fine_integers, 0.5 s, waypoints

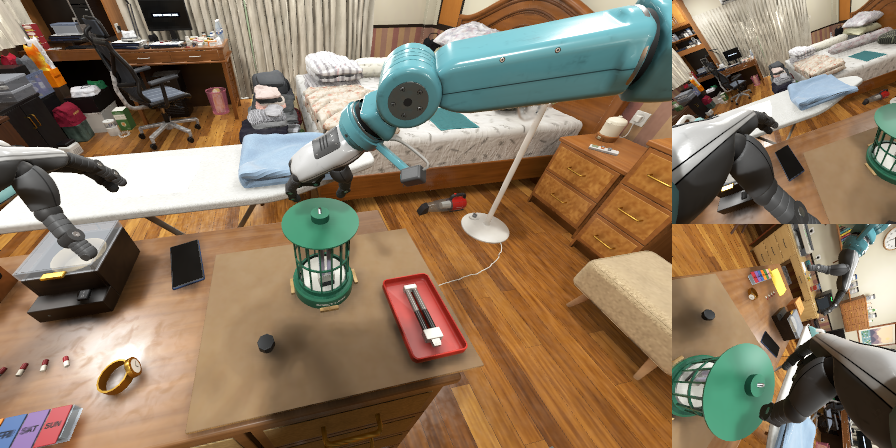R 524 -110 265, 42 -9 -90, 16 99 -2, 40, tips 15 9 125, 15 85 125, 6 43 75. L 511 181 302, 2 -39 -92, -100 -4 0, 96, tips 14 27 114, 21 -121 115, 4 -122 116. Base. Head -17 42. Camera 153 -25 536, 71 -22 -67, -30 -95 0
52432,-11004,26475,2150,26925,-734,4024,1510,878,12457,1522,8486,12550,632,4319,7469,51133,18121,30171,20449,-19613,4219,9600,1447,2710,11401,2083,-12134,11470,399,-12177,11571,0,0,0,-3041,7291

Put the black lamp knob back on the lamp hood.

52428,-11006,26460,2152,26928,-735,9600,1493,-1190,12317,2409,10634,12434,618,10290,12480,51152,18124,30153,20448,-19614,4219,9563,1500,2745,11357,2073,-12046,11461,405,-12180,11564,-1,0,0,-3025,7291
